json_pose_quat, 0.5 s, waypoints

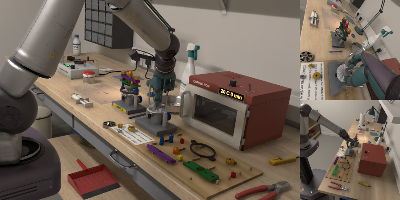R 570 116 116, 0 0 -100, 64 77 0, 31, tips 15 24 125, 24 70 125, 6 70 126, -10 40 66, -21 39 60. Base. Camera -97 -702 456, 58 75 -31, 80 -59 7
{"arm": {"position": [0.570, 0.116, 0.116], "rotation": [0.000, -0.339, -0.941, -0.001], "gripper": 0.031, "thumb": [0.015, 0.024, 0.125], "index": [0.024, 0.070, 0.125], "middle": [0.006, 0.070, 0.126], "ring": [-0.010, 0.040, 0.066], "little": [-0.021, 0.039, 0.060]}, "base": [0.000, 0.000, 0.000]}

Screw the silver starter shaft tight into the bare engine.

{"arm": {"position": [0.570, 0.116, 0.108], "rotation": [0.001, -0.332, -0.943, 0.000], "gripper": 0.005, "thumb": [0.016, 0.039, 0.121], "index": [0.023, 0.061, 0.124], "middle": [0.006, 0.060, 0.123], "ring": [-0.010, 0.040, 0.065], "little": [-0.021, 0.039, 0.059]}}
